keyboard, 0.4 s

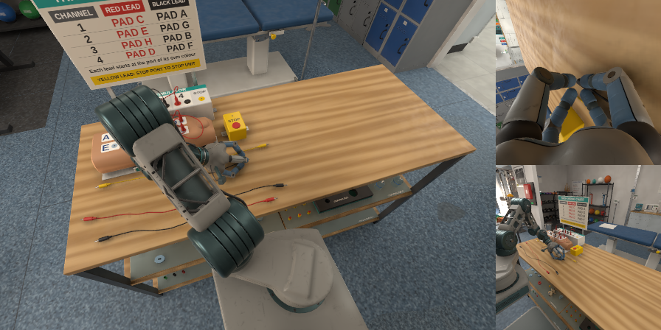R -25 682 487, 72 60 36, -69 56 45, 16, tips 0 -18 156, 17 0 155, 0 17 155, -16 0 155. Base. Head -18 56. Camera 1525, 0 83 56, 100 0 0

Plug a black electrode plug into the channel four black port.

> r11 ring -1 0 0
